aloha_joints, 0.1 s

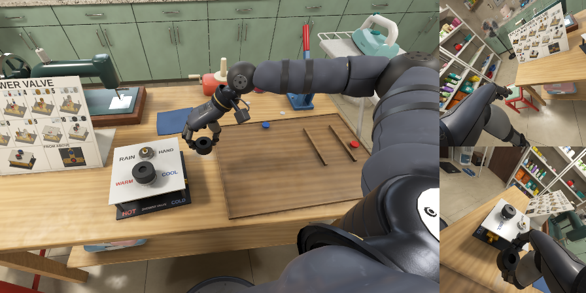R joints 90 63 -99 111 102 -47 -27, 482 -195 138, 0 0 -100, 38 92 0, 43, tips 16 18 124, 24 76 125, 7 75 125, -10 43 56, -22 42 51. L joints -38 63 86 133 86 -104 23, 291 466 314, 0 0 -100, -98 -18 0, 96, tips 15 12 123, 21 -106 124, 4 -106 125, -13 -107 122, -28 -104 102. Torso joints 646. Base. Head -30 50. Camera 117 -39 593, 56 -32 -77, -50 -87 0
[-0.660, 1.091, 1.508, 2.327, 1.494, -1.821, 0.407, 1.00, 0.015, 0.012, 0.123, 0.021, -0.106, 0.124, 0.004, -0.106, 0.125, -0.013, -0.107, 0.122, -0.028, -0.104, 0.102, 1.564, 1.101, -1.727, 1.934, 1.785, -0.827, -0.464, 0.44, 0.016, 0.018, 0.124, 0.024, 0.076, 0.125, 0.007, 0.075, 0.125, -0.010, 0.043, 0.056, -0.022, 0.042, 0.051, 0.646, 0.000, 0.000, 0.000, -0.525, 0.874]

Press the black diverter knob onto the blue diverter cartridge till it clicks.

[-0.660, 1.092, 1.509, 2.325, 1.496, -1.822, 0.406, 1.00, 0.015, 0.012, 0.123, 0.021, -0.106, 0.124, 0.004, -0.106, 0.125, -0.013, -0.107, 0.122, -0.028, -0.104, 0.102, 1.593, 0.950, -1.740, 1.863, 1.754, -0.806, -0.361, 0.29, 0.020, 0.058, 0.109, 0.022, 0.054, 0.120, 0.006, 0.056, 0.119, -0.010, 0.043, 0.055, -0.021, 0.041, 0.051, 0.645, 0.000, 0.000, 0.000, -0.524, 0.874]
